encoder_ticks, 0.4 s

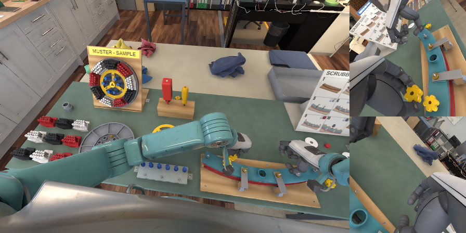R joints -34 58 12 133 38 -54 25, 321 -350 143, 0 0 -100, 99 17 0, 13, tips 17 27 106, 17 67 108, 7 44 74. L joints 37 -4 -67 98 25 -77 16, 313 -165 153, -4 -1 -100, -47 88 1, 19, tips 14 -29 124, 24 -65 126, 6 -61 125. Torso joints 444. Base. Camera 102 10 650, 57 8 -82, 14 -99 0
1665,2710,2187,3557,2481,1436,2328,13,17,27,106,17,67,108,7,44,74,2467,2004,1281,3167,2335,1175,2227,19,14,-29,124,24,-65,126,6,-61,125,444,0,0,2048

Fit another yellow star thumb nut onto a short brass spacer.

1665,2710,2188,3558,2482,1435,2329,13,17,27,106,17,67,108,7,44,73,2606,1911,1105,2947,2490,1377,2204,4,17,-46,119,22,-51,122,6,-58,123,443,0,0,2048
